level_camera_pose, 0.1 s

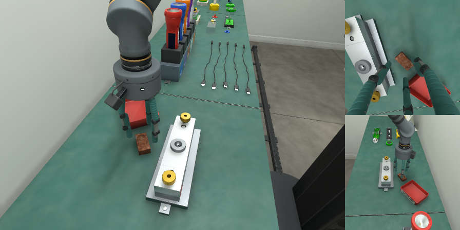R -70 397 387, 1 100 0, -96 1 -28, 68. Camera 462, 1 66 75, 100 -2 0
R483599347501600500404501472068

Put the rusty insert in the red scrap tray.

R483606347501600500404501472065
